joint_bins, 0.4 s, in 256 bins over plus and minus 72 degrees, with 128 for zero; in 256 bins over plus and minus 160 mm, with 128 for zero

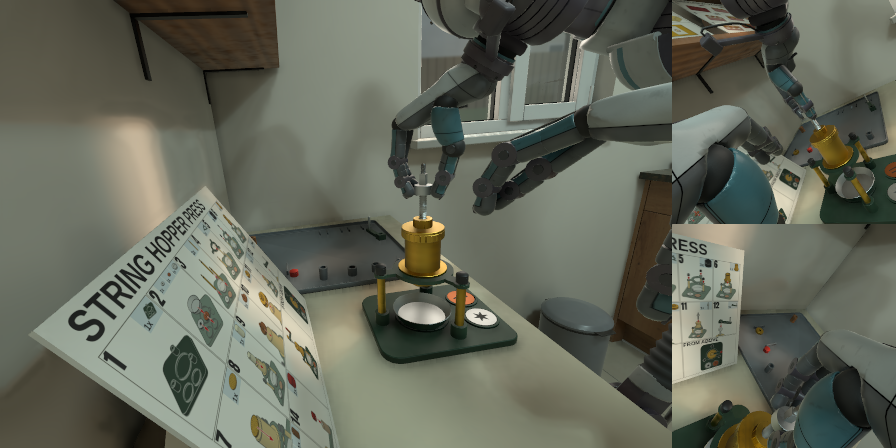R joints 133 21 -117 120 79 -93 142, 594 -26 250, 0 -1 -100, 68 -74 1, 22, tips 21 37 153, 34 79 155, 9 80 154. L joints -20 110 15 133 44 2 41, 536 192 234, 26 -36 -89, -51 73 -45, 119, tips 21 14 152, 30 -130 154, 6 -130 154. Torso joints 517. Base. Camera 742 435 344, -1 -95 -30, -100 4 -7

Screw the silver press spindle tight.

130 145 124 141 100 160 75 58 128 128 128 128 130 128 128 130 128 128 128 128 128 128 128 128 255 128 128 128 128 128 128 128 128 128 128 128 128 128
